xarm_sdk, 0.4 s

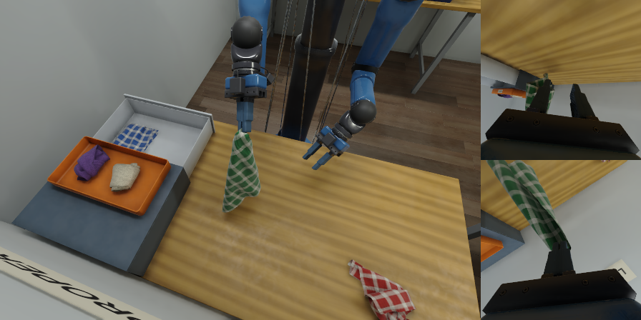R 547 -84 426, 73 23 -64, 5 92 39, 2. L 421 112 178, 58 -46 -67, 62 78 1, 40. Base. Camera 909 60 885, -49 -22 -84, -35 94 -4
right.set_servo_cartesian([546.9, -84.0, 425.6, 149.0, 41.5, 154.9])
right.set_gripper_position(19)
left.set_servo_cartesian([420.8, 112.0, 177.5, 179.6, 47.7, 141.1])
left.set_gripper_position(359)
base.move(0.0, 0.0, 0.0)

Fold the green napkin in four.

right.set_servo_cartesian([547.6, -81.9, 425.8, 146.0, 39.4, 150.4])
right.set_gripper_position(27)
left.set_servo_cartesian([420.7, 112.0, 177.5, 179.6, 47.7, 141.1])
left.set_gripper_position(354)
base.move(0.0, 0.1, 0.0)
